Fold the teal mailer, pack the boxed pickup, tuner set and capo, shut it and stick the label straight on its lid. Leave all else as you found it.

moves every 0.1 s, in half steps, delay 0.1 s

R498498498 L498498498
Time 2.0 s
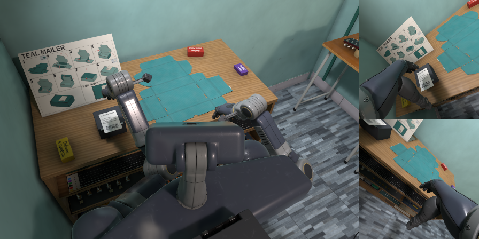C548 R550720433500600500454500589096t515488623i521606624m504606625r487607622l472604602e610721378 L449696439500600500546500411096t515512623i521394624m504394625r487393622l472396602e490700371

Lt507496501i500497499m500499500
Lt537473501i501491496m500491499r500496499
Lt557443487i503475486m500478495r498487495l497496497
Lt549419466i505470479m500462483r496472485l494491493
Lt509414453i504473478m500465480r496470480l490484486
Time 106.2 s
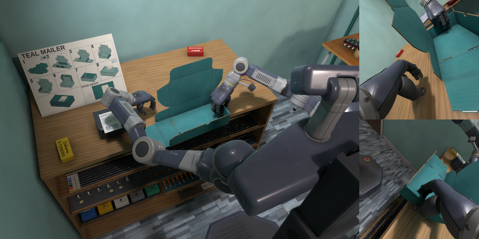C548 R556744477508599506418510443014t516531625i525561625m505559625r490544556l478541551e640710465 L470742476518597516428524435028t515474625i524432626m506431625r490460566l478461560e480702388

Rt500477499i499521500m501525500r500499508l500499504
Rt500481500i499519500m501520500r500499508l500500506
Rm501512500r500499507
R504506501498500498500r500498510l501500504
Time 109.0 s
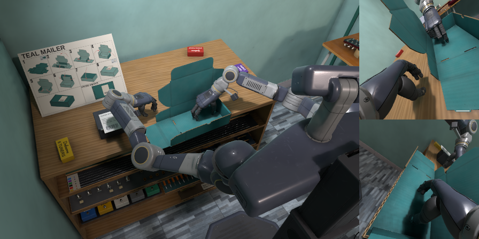C548 R536748473500600500406500465070t515504625i524589625m506588625r490541566l479540560e631713463 L472742473518597516429524434028t515474625i524432626m506431625r490460566l478461560e479705385

Rt499501499m500503501
hold
Rm499504501
L500498502
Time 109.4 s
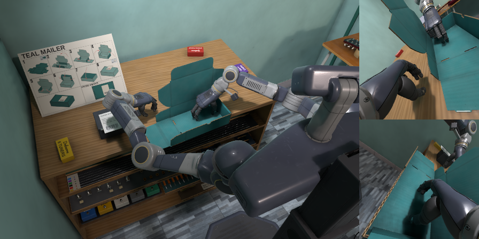C548 R536748473499600500406499465070t515503624i524589625m507588624r490541566l479540560e631713463 L472742474518597516429524434028t515474625i524432626m506431625r490460566l478461560e479705385

Rm499504502 L498500502
Rt499502501
Rm499505502
hold
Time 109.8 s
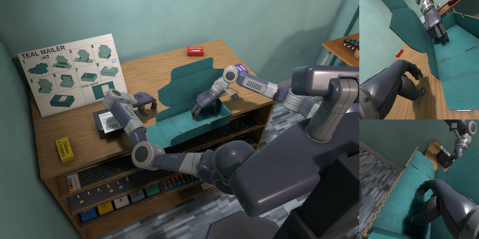C548 R536748473499600500406499465070t515504624i524589625m506588625r490541566l479540560e631713463 L471742474518597516429524434028t515474625i524432626m506431625r490460566l478461560e479704385

hold
Rm499506502 L517504480500490500500
L534506460500482500500
L538504445500474500500e493556398
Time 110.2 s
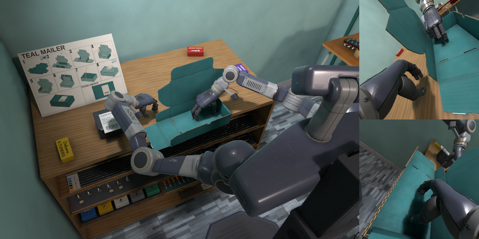C548 R536748473500600500406500465070t515504624i524589625m506588625r490541566l479540560e631713463 L474743471517597517433524430028t515474625i524432626m506431625r490460566l478461560e478707381

Rm499507502 L533502440500468500500e501550395
L532500446500464500500e512546407
L536500459500464500500e517540424
Rm499508502 L541500470500464498500e519534436
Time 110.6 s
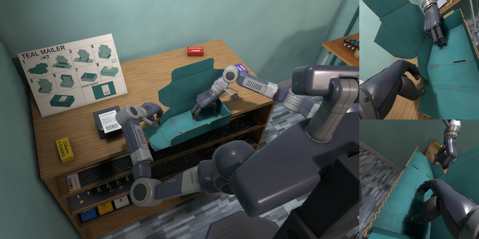C548 R536748473500600500406500465070t515504624i524589625m506588625r490541566l479540560e631713463 L481743459511597521452524415028t515474625i523431626m506431625r490460566l478461560e479719359

Rt498502500i500501501 L544498474500464498500
L549500481502464500500
L556500488504464499500
Rm499508502 L559502498507464497500
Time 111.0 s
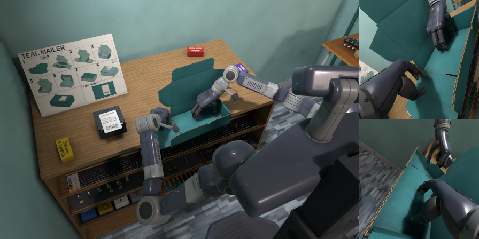C548 R537748473499600500406499465070t515505624i524590626m506589625r490541566l479540560e632713463 L491743454505597525478525406028t515474625i523431626m506431625r490460566l478461560e484726347

L557502508508466499500i501501499
Ri500500499m499508502 L556502520512468500500
L554502534518468501500
Rm499509502 L546504547520470501500i500499500
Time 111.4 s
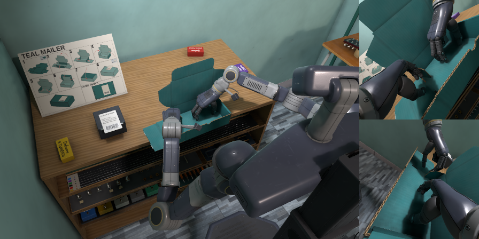C548 R537748473499600500406499465070t515505624i524590626m506589625r490541566l479540560e632713463 L503743458498594534503534406027t515474625i524433625m506431625r490460566l478461560e493736346

L538504558520474503500i500498501
L524504546516482502500
hold
L497502504
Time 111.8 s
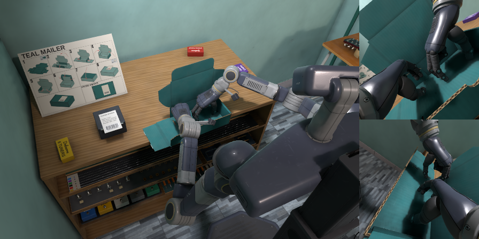C548 R537748473499600500406499465070t515505624i524590625m506589625r490541566l479540560e632713463 L510743467491589544518545412028t515475625i524431625m506432625r490460566l479461560e506746353

hold
Rt498501500m499510502 L488484482494506499500
Rt498500500 L478458456488514498500
L466446443484522500500m500498501
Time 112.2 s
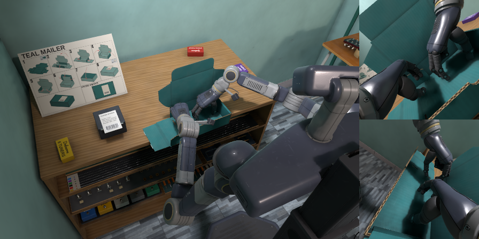C548 R537748473499600500406499465070t515505624i524590625m506589625r490541566l479540560e632713463 L509741465493590542515543411028t515475625i524431625m506432625r490460566l479461560e504745353

L456448441480528499500m500499500
L467460433478526499500e432434464
L494476416480520499500m500501500e464456452
L518488406482516499500
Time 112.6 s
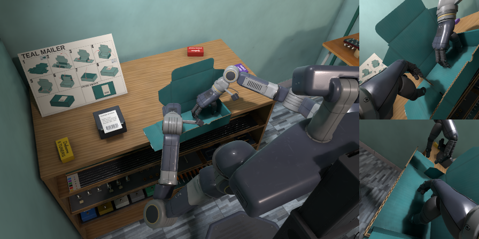C548 R536748473499600500406499465070t515504624i524590625m506589625r490541566l479540560e632713463 L502731450499595530499530405028t515475625i524431625m506431625r490460566l479461560e489732346

Rm499511501 L533496400482514499500
L538506402482512501500
L536518408482510501500e527504441
R502524500 L521540436488508500500e542516445
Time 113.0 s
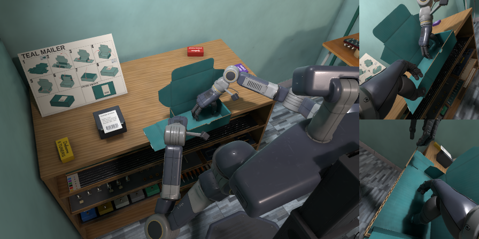C548 R537748473499600500406499465070t515505624i524590625m506589625r490541566l479540560e632713463 L509731428501598518490518402028t515475625i524431625m506432626r490460566l479461560e491731334

Rm500511502 L504564474494504499500e556532460
Rt498499500 L479560505496510499500e533518483
L454538522498522500500e487490504
L449518531498532500500e457474520
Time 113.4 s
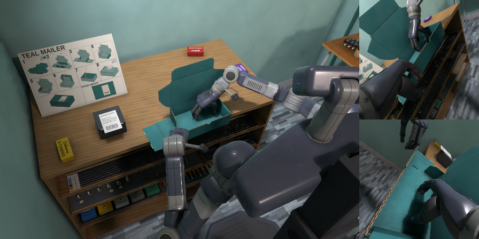C548 R537748473499600500406499466070t515505624i524590625m506589625r490541566l479540560e631713463 L508742423502599514482514403028t515475625i524431625m506432626r490460566l479461560e501735325

L456504538500536500500
Rm499512501 L465500543500538500500
L475500545500538500500
L487498547500536500500m499498500
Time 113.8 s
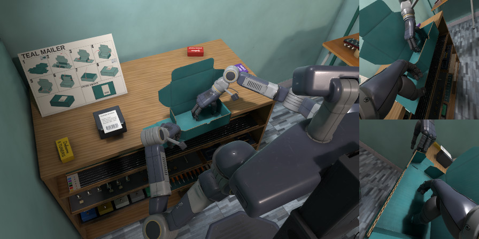C548 R536748473499600501406499466070t515504625i524590625m506589625r490541566l479540560e632713463 L499743431506599512456514411028t515475625i524431625m507433625r490460566l479461560e490729333

L497498546500536500500
L506500543500538500500
Rm499513502 L512500542500538500500
L527500540500538502500
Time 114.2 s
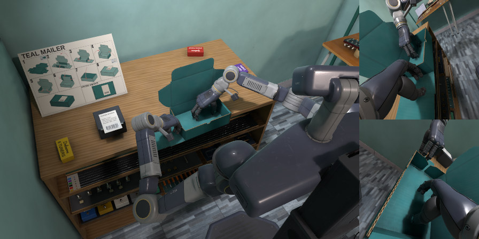C548 R536748473500600501406500465070t515504625i524590625m506589625r490541566l479540560e631713463 L499743441510599510432514428028t515475625i524431625m506432625r490460566l479461560e481723347

L541498536497538506500m501499500e482470566
Rt498499499 L555500522497532506500m501500500e488476553
Rm499514502 L566502506498526502500
L549502497500516500500m500501500
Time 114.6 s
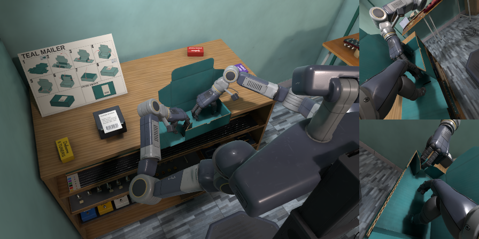C548 R536748473499600500406499465070t515504624i524590625m506589625r490541566l479540560e632713463 L509743447509599506415511448028t515475625i524432625m507431625r490460566l479461560e478717360

Rt499499500 L519500497i500499500
L502500498
hold
hold
hold
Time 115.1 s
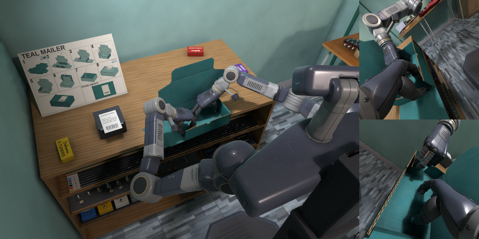C548 R537748473499600500406499465070t514504624i524590625m507589625r490541566l479540560e632713463 L514743447509599505413511452028t515475625i524432625m506432625r490460566l479461560e478718363

hold
L498502500
Rt500499500
Rt500499501m498514501 L498502500
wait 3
Ri500499500m500507501 L494500501
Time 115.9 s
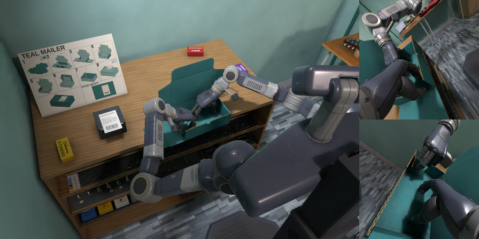C548 R536748473499600500406499465071t515504625i524590625m506591625r490541566l479540560e632713463 L513743447509599505413511452028t515475625i524431625m506432625r490460566l479461560e478718362

Rt500504500i500497500m500499500r500500499l500500499 L459500506500492500500
Rt501508500i500495500m500496500r500500497l500500497 L422500505500480500500
Rm500495500 L415500486503472496500e496500455
Rt500508500i500497500r500500497l501500497 L429498461505468495500
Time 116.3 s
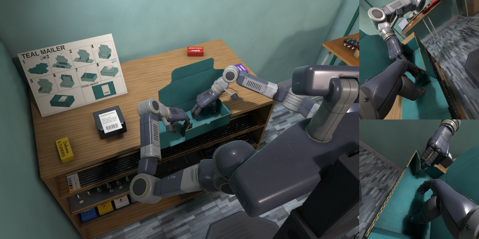C548 R536748473500600500406500465071t515503625i524588625m506590624r490541565l479540558e631713463 L504743448509599506417511446028t515475625i524431625m506432625r490460566l479461560e478717361

Rt500507500i500499501m500497501r500500497 L449496446512472490500
Rt500505500i500500501m500498501r500500497l500500498 L466494443518476486500
Rt500504500m500499501r500501498l500501499 L474492442521480483500
Rt500502500i500501500r500501500 L478490440523482481500
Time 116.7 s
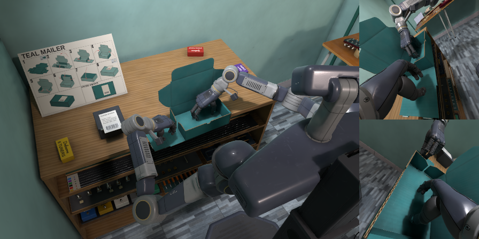C548 R536748473500600500406500465069t515504624i524587625m506589625r490540562l479540555e631713463 L493743439514598515430520432028t515475625i524431625m506432625r490460566l479461560e483724344

Rr500500501l500500501 L481490439525482481500e563546438
Rt500501500r500500502l500499502 L479490438525482483500
Rl500499502 L479492436523484483500
Ri500502500r500500502l500500502 L481492439523484481500e576544481
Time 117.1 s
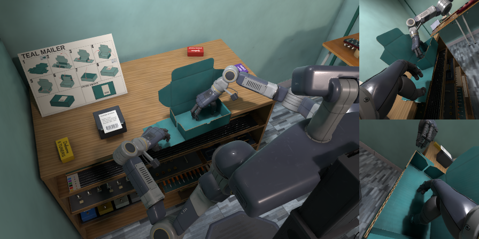C548 R536748473499600500406500465069t515504624i524587625m506589625r490541562l479540556e631713463 L488740424523589538446545428028t515475625i524431625m506432625r490460566l479461560e498735330

L482496445523484481500e578548503
Rm500500501 L483506451523484481500e576548521
Rt500501500r500500501l501499501 L481528463523486483500e568542534
L477552476522490485500e556534545
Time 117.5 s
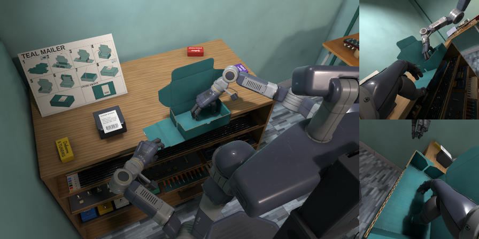C548 R536748473499600500406499465069t515505624i524587625m506589625r490541564l478540558e631713463 L484739412529576558463565433028t515475625i524431625m506432625r490460566l479461560e515746330

L478574497520494487500e537526552
L482588516518496490500e519518547
L484592524515498492500
L487586522515498492500
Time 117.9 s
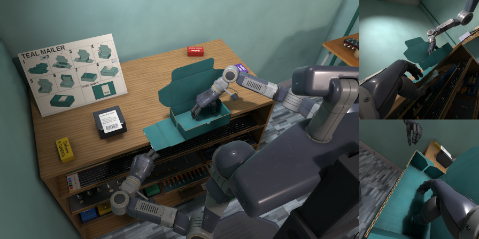C548 R536748473499600500406499465069t515505624i524587625m506589625r490541564l479539558e631713463 L479753411532562572474578443028t515475625i524431625m506432625r490460566l479461560e524752340

L490552513
L497516504
Rr500500501
hold
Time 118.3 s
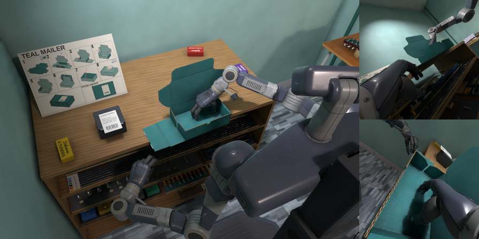C548 R536748473499600500406499465069t515505624i524587625m506589625r490541564l479539558e631713463 L477765414533556576478583449028t515475625i524431625m506432625r490460566l479461560e522751342

hold
hold
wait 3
L508498527
L515496553
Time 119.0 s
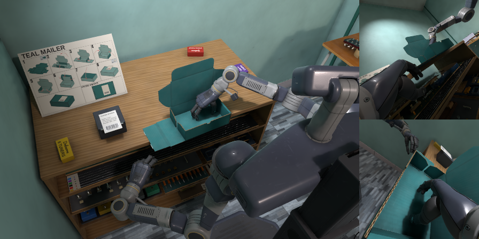C548 R536748473499600500406499465069t515505624i524587625m506589625r491541565l479539558e631713463 L477765414533556576478583448028t515475625i524431625m506432625r490460566l479461560e522751342

L516486555
L512472546498502502500
L504456529493506503500
L496442514491510505500m500499500
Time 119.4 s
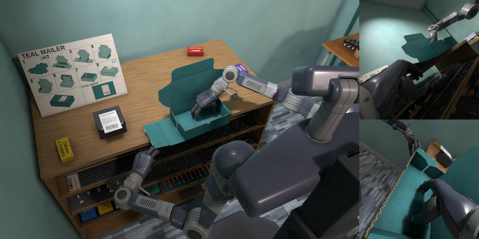C548 R536748473499600500406499465069t515504624i524587625m506589625r491541565l479539558e631713463 L480761425534557575477582448028t515475625i524431625m506432625r490460566l479461560e522752344

L494434511491520507500
L495432518489528508500e417462498
L499434522489532508500e408452505
L501436522489534508500
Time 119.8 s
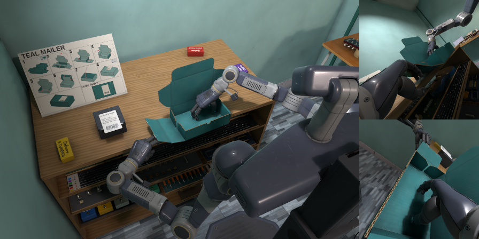C548 R536748473499600500406499465069t515504624i524587625m506589625r491541565l479539558e631713463 L479748428541564565465576446028t515475625i524431625m506432625r490460566l479461560e509746344

L508438525491534509500m500498500
L515442533493534507500
L525448538493534507500
L534450543493532509500
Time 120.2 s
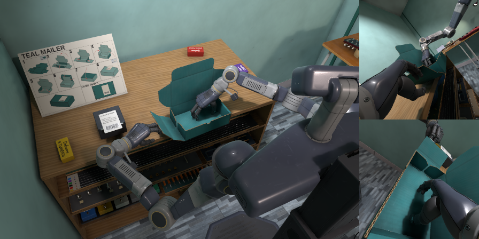C548 R536748473499600500406499465069t515504624i524587625m506589625r491541565l479539558e631713463 L481735433552572547447570452028t515475625i524431625m506432625r490460566l479461560e491735350

L546452547492530511500
L558456549492526511500e472458551
L564468546494516511500e484472538
L565482540494508513500m500499501e496488528
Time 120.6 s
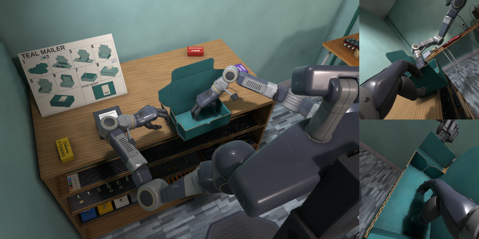C548 R536748473499600500406499465069t515504624i524587625m506589625r491541565l479539558e631713463 L488725442555577532433564461028t515475625i524431625m506432625r490460566l479461560e483724362

L560496533494502513500e501498520
L553510528494500513500e504504515
L543524522494500513500e505506511
L534532517494500513500e505506507
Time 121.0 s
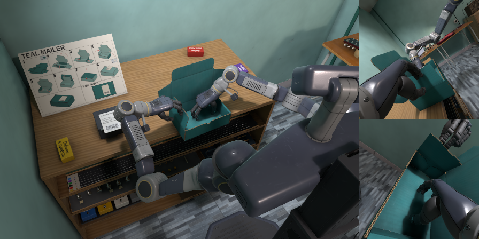C548 R536748473499600500406499465069t515504624i524587625m506589625r491541565l479539558e631713463 L502723450549584525425554462029t515475625i524431625m506431626r490460566l479461560e483723366

L523538511492500515500e504502503
L511538506491500517500
L504524501m500501500
L500510500
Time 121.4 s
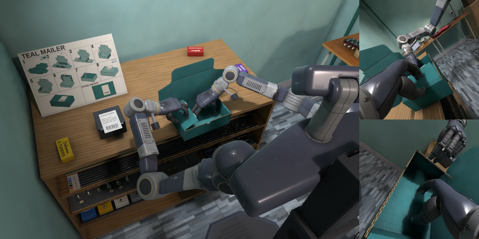C548 R536748473499600500406499465069t515505624i524587625m506589625r491541565l479539558e631713463 L508730453539590520420544460029t515475625i524431625m506430626r490460566l479461560e483723368

hold
Lm500503499
L500506500498500502500t501501500m500504499
L498514500495500507500
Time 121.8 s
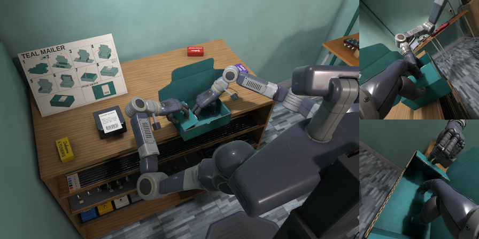C548 R536748473499600500406499465069t515505624i524588625m506589625r491541565l479539558e631713463 L508731453537591519418541460029t515474624i524431625m506429626r490460566l479461560e483723368

L498520500494500511500i500501500
L500522500494500513500
L502524500492498515500m500503500
L504526503489498521500
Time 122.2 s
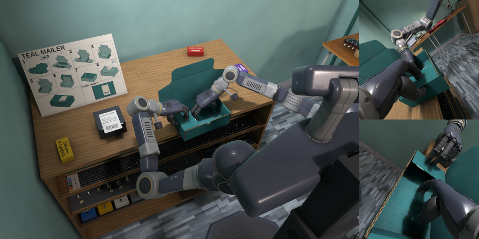C548 R536748473499600500406499465069t515505624i524588625m506590625r491541565l479539558e631713463 L508734453530594516416534458029t515476625i524432625m506431625r490460566l479461560e483723368

L504526503486500528500m500503500
L506526503483500534500t500499500m500502500
L506522503483500534500e485466522
L504518503483500534500
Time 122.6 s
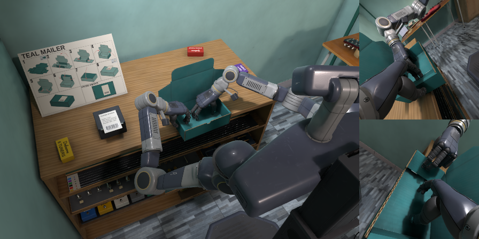C548 R536748473499600500406499465069t515505624i524588625m506590625r491541565l479539558e631713463 L508739453511599506411513455028t515476625i524432625m506432625r490460566l479461560e481719371

L504516503483500536500m500501500
L506514503483500536500t499499500
L506510503483500532500
L504506503491500519500
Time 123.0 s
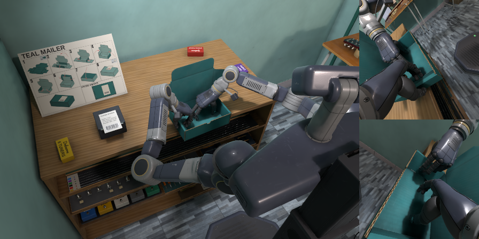C548 R536748473499600500406499465069t515505624i524588625m506590625r491541565l479539558e631713463 L508742453485599493412483456028t515475625i524432625m506433625r490460566l479461560e479711377

hold
Lm499500500
Lt500498499
L498502500i500504500
L496504497498506502500i500505500
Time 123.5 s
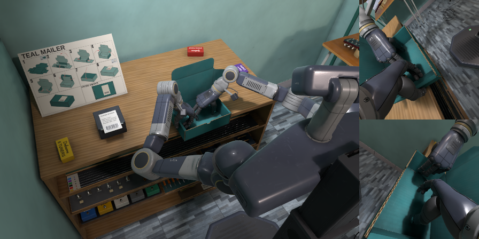C548 R536748473499600500406499465069t515505624i524588625m506590625r491541565l479539558e631713463 L509743453477597489414474457029t515476625i524432625m506432625r490460566l479461560e478709380

L494506497497514504500t501494499i500502499m500503499
L494504497t501492499i499503499r500500498l500500498
L494502497
Lt500495499m500503499r500500498
